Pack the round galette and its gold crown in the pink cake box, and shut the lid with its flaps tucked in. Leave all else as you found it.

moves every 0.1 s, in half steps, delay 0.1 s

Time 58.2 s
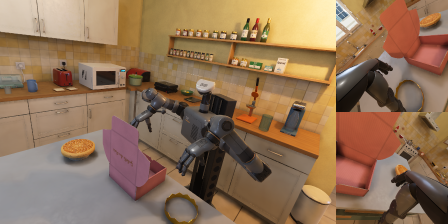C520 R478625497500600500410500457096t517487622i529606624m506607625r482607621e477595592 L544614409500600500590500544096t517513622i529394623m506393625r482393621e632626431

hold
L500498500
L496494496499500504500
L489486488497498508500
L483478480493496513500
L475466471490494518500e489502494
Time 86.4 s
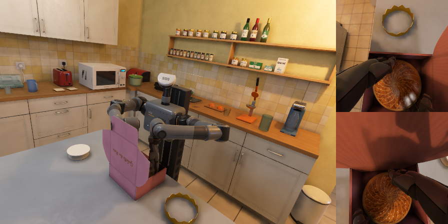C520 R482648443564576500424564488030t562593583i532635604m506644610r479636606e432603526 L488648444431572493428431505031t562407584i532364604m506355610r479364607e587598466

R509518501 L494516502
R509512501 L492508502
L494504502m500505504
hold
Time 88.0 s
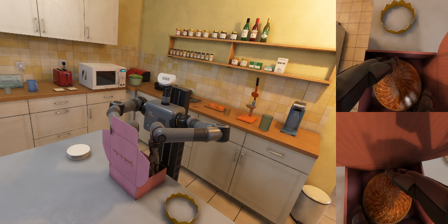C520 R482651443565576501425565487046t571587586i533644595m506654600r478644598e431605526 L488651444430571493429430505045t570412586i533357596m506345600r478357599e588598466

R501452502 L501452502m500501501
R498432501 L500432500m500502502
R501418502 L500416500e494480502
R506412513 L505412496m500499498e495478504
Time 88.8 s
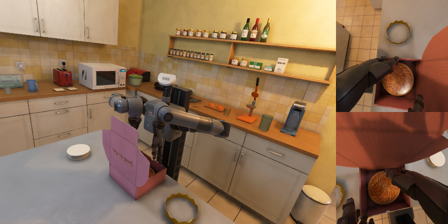C520 R485622450565576500425565487045t571587586i533643596m506654600r478644598e432592529 L491622443430571493429430505043t570412586i533357596m506349605r478358600e587593468

R511472532 L511470494
R505488515
L499498498
hold
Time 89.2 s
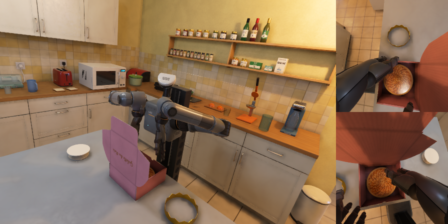C520 R487617456565576500425565487045t571587586i533643596m506654600r478644598e429588532 L493616442430571493429430505043t570412586i533357596m506349605r478358600e587592468

hold
hold
B498500494
B495500484
B492500470
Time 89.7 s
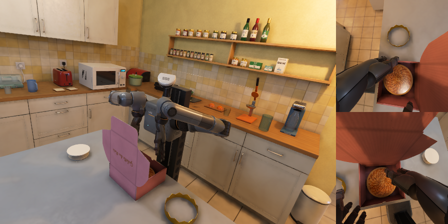C520 R487617456565576500425565488045t571587586i533643596m506654600r478644598e429588532 L492616442429571493429430505043t570412586i533357596m506349605r478358600e587592468

R498498505 L497498503 B488500458
B485501448
R497498503 L497498503 B482501440
B480501433
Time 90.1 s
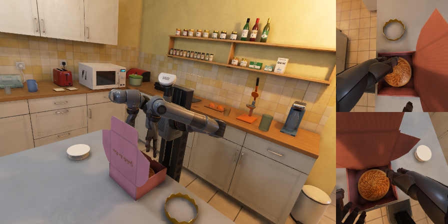C520 R476617464565576493424565496045t571587586i533643596m506654600r478644598e428588546 L480616449429571501430430513043t570412586i533357596m506349605r478358600e578592465

B479501428
B478502423
R498500501500502500500 B477502420
B476502420
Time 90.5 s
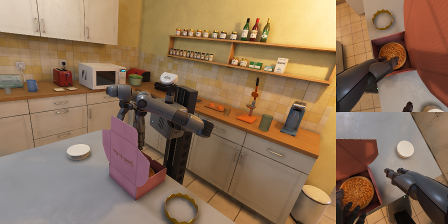C520 R460617482562576480425565512045t571587586i533643596m506654600r478644598e430588572 L461616467431571516435430528043t570412586i533357596m506349605r478358600e559592461

B477502423
L501500501 B478502426
B479502431
R501500498 B481501438
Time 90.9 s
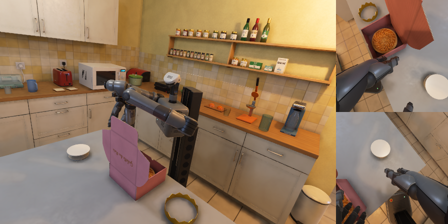C520 R446617506555576465430565530045t571587586i533643596m506654600r478644598e438588600 L444616491437571532443430542043t570412586i533357596m506349605r478358600e538592462

L501500498 B484501447
B487501456
B490501466
L501500498 B493501478
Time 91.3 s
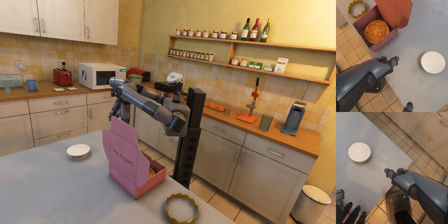C520 R441617524549576456436565541045t571587586i533643596m506654600r478644598e449588618 L436616510443571542451430551043t570412586i533357596m506349605r478358600e524592466

R499500497 B497501490
R502500496500498500500 L502500496 B494501504
B483500520
R505500498 L504498497 B467499540
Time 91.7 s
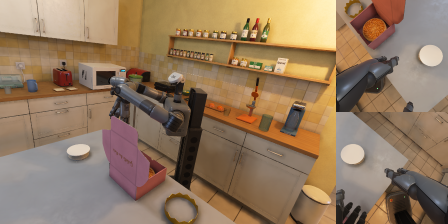C520 R441617528548576455437565543045t571587586i533643596m506654600r478644598e454588621 L436617513444571544452430553043t570412586i533357596m506349605r478358600e526592467

R514494499 L513494498 B454498558
R520494498 L520492498 B446497567
R516494498 L517494499 B443496570
B445496567
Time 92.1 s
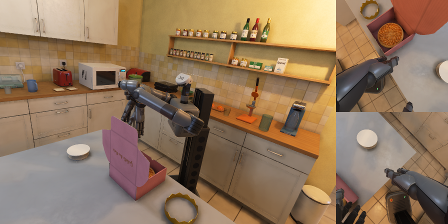C520 R474617515554576464431565532045t571587586i533643596m506654600r478644598e472588608 L471616500438570534445430544043t570413586i533357596m506349605r478358600e570592470

B453497557
B465498541
R492502503 L492502503 B480499523
R490502501 B494499509
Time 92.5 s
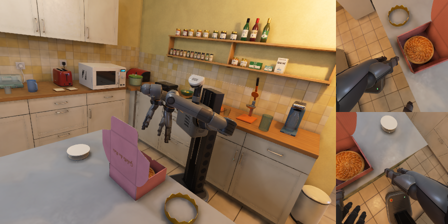C520 R506616508559576472426564521045t571587586i533643596m506654601r478644598e486588601 L505616493433570524439429535043t570412586i533357596m506349605r478358600e602592477

R487504501 L487504501 B506499510
B515500524
R497502497 B523500542
R507500493 L505500493 B529501555
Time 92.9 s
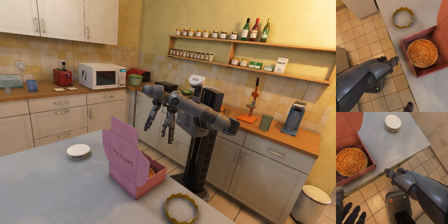C520 R505617505560576474426565519045t571587586i533643596m506654601r478644598e483588597 L505616490433571522437430533043t570413586i533357596m506349605r478358600e603592476

B534501565
B537502572
L500500500 B540502575
L502500499500498500500 B541503577
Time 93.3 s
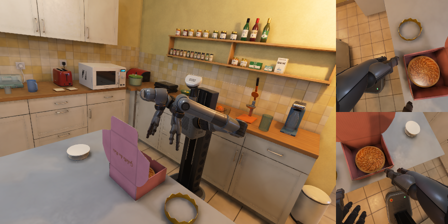C520 R514617482564576487424565503045t571587586i533643596m506654601r478644598e472588564 L517616467430571507432430520043t570413586i533357596m506349605r478358600e617592474

B540503575
L502500499500500500500 B537502570
B532502560
B527501550
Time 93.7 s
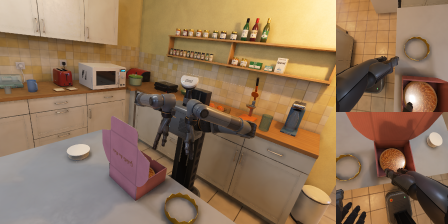C520 R527617460565576501425565487045t571587586i533643596m506654601r478644598e469588533 L534617446430571492429430504043t570413586i533357596m506349605r478358600e629592475

L499498504 B520501537
L499498504 B512501522
R498498502 B505500509
R497498505 L497498505
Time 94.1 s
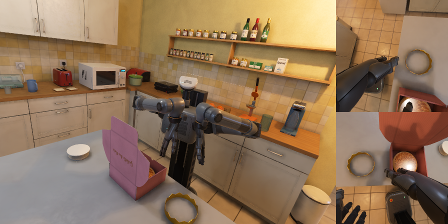C520 R535617452565576508427565480045t571587586i533643596m506654601r478644598e470588522 L542617439431571485429430497043t570413586i533357596m506349605r478358600e634592476

hold
hold
hold
hold
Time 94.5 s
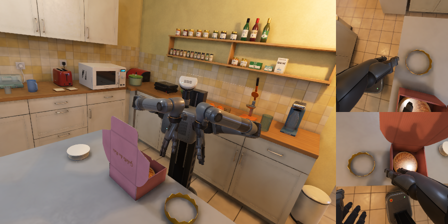C520 R534617452565576507427565479045t571587586i533643596m506654601r478644598e469588522 L542616439431571485429430497043t570413586i533357596m506349605r478358600e633592475

hold
R500498502
hold
hold
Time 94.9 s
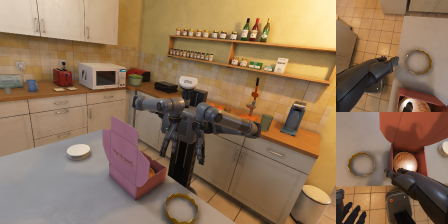C520 R535617452565576507427565480045t571587586i533643596m506654601r478644598e469588522 L542616439431571485429430497043t570413586i533357596m506349605r478358600e633592475

Lm500496495
Lt506512507i499505506m500497496r500498497
Lt502542526i498514514m500509508r500504503
Lt477573537i497529523m500529518r501512511
Lt445583527i497530520m500535517r503526517
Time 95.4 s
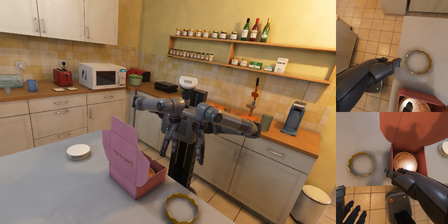C520 R535617452565576507427565479045t571587586i533643596m506654601r478644598e469588522 L542616439431571485429430497053t576427596i533362603m506352607r479360602e633592475

Lt450555512m500531509r503527514
Lt467530498i499511505m500516502
Lt487513497r501508502
Lt494507498m500502500r500503500
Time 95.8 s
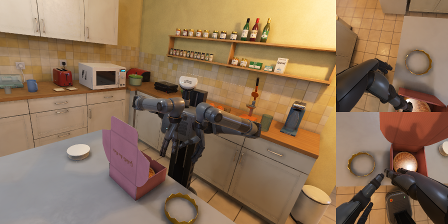C520 R535617452565576507427565479045t571587586i533643596m506654601r478644598e469588522 L542616439431571485429430497096t523506624i529392623m506391624r482390621e633592475

hold
hold
Rt514490499i500497503m500501498r500500499
Ri500498502r501495505
Rt513490498i500498502m500500499
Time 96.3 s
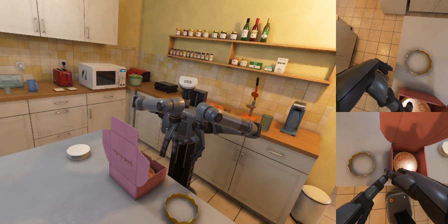C520 R535617452565576507427565479049t578582586i533641598m506654600r478642600e469588522 L542616439431571485429430497096t517513622i529394624m506392624r482393621e633592475

Rt511491496i500496504m500498502
Rt511491496r500502498
Rt512490495i500497503r500502498
Rt512489494i500498503 Lt498500500
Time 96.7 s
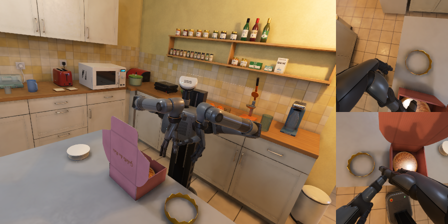C520 R534617452565575507427565480054t590575581i533638602m506653601r479637606e469588522 L542616439430570485429429497096t518513622i529394624m506392624r482393621e634592476

Rt512489494i500498503r500502498
Rt511489494i500496504
Rt510488495i499495505
Rt508488496i499495504
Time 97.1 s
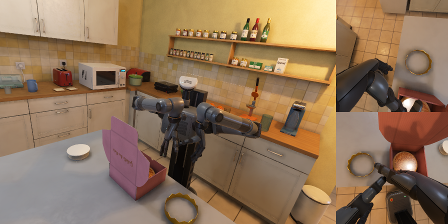C520 R534617452565575507427565480063t603564574i532634606m506653601r479637605e469588522 L542616439430570485429429497096t516512622i529394624m506392624r482393621e633592475

Rt507488496i499495504 Lt499502499
R498498500t507487496i499494504 Lt500498501i500502501m500503500r500503500
R493492497496500499500t507486496i499494504 L500502498500504498500t501491502i499508501m500509500r501509500
R485484495489500498500t506486495i499495504 L499506496497510497500t501486502i499511501m500512500r501512500
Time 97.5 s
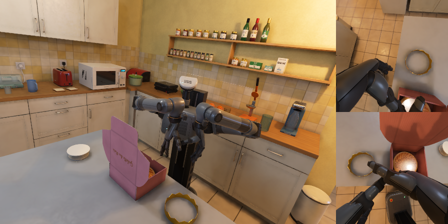C520 R534616452565576507427565479075t612548569i531627611m506653601r479637605e469588522 L542616439431571485429430498096t516511622i529396624m506394624r482395621e633592475

R472468492481500496500t505487495i500496503 L498512492494518493500t501488501i499511500m500512500r501512500
R460454486472500494500t505486494i499495503 L498516488492524490500t500489500m500512500r501512500
R456440485468500493500t504486494i499494503 L497518486489528486500t500490500i499507499m500512500r501512500
R454432485465500491500t503488495i499494503 L497520486489532486500t500489500i499510500m500512500r501512500
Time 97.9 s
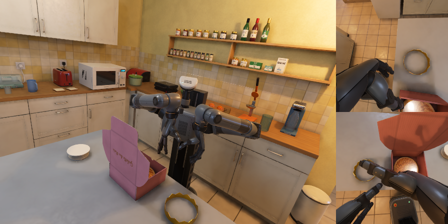C520 R529610450567574497429564471087t618534563i531622615m506653601r479637605e463587525 L542619437433573491426433509072t517497624i528409625m506408624r484410621e632592474

R452424488463498491500t502489496 L499522484489532486500t500489500i499511500m500512500r501512500
R455418489461498492500t501488495i500497502 L499522484489532486500t500490500i499511500m500512500r501510500
R455412489461500492500t501488495i500497502 L497522484489532486500t500492500i499510500m500505500r500505500
R457412491463500491500t501491496i500496502 L497522486489532486500t500498500i499505500m500504500r500503500
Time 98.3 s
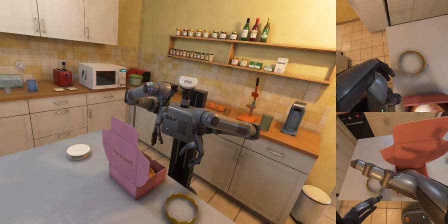C520 R520594446572566479433557453096t621518557i530616618m506653601r479637605e453584533 L541624434440580500424443532044t517484624i526421625m506424625r485425621e630593472

R457412491463500491500t500494497i499495502 L497522486489532486500t500497500i500503500
R457410491463500491500t500492496i499495502 L497522484489534486500t500498499i500502499
R457412489463500489500 L497522484489534486500t500493499i500505499m500503500
R454418487463500489500t500497498i500497502 L497522486489532486500t500499500i500501500m500500501
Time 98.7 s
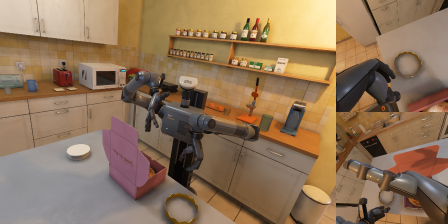C520 R509571443576552461437545437096t622507552i529610621m506653601r479637605e445583541 L541629431451587508431456557034t517479624i526428624m506428625r485428621e629595470

R452430484463500491500i500497502 L495522487489532486500m500499500
R451442480463500491500i499495502 L495520485489532486500i500498500
R447458472463500491500t500501500i499495502 L497522484489532486500i500499500
R442476465463500489500t500501501 L497522486489532486500
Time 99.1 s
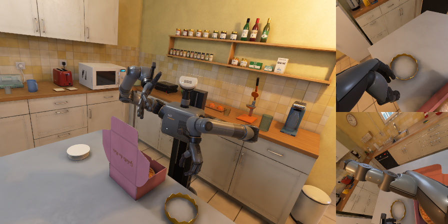C520 R499556439579534449440530426096t622505551i529605624m506653601r479637605e441587545 L541634428463592511443468576033t517478624i526429624m506428625r485428621e628596469

R437498456463500489500 L497522486489532486500
R434516451463498491500i500502499 L497522486489532486500
R438530448465498491500t500499500 L495524487489534486500
R444538450470500492500i500501499 L495524487489534486500
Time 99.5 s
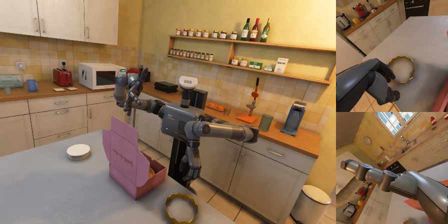C520 R485556429581514443442512420096t622506551i529604624m506653601r479637605e437601544 L540639425476596511461480590033t517478624i526428625m506428625r485428621e627597469

R457536462478500494500t500499499i500497501 L497522486489532486500
R472526475487500495500t500499499i500495501 L497522486489532488500
R487512488 L498522488489532488500
Rt500501500 L498520488489532486500
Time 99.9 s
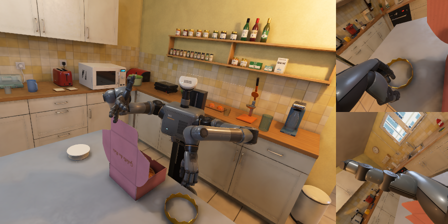C520 R477562422582503442442503419096t622505551i529601625m506653601r479637605e437610542 L540645421488599508483491598033t517478624i526428625m506428625r485428621e627598468

Rt500501500 L498520490489530486500e502498502
L498518490492526490500e505498503
Rt500501501 L498514492492520493500e503498503
L499510496495512495500
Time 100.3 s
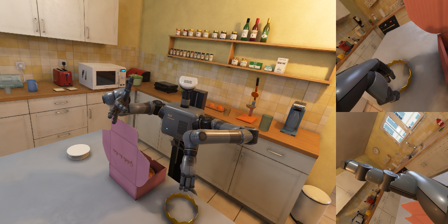C520 R477562422581503442442503419096t622506551i528600624m506653601r479637605e437610542 L540649419498600502504498600033t517478624i526428625m506428625r485428621e628598469

R500500500 L500502498497506497500
Rt500499500 L500500500
hold
Rt500499499
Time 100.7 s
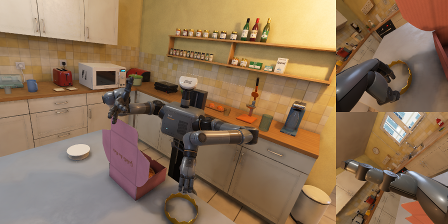C520 R477562422581503442442503419096t622506551i528600624m506653601r479637605e437610542 L540650418501600500508500600033t517478624i526428625m506428625r485428621e628598469

Rt500499499 L500502500
L500510500
L498522500
L496536501
L494546501
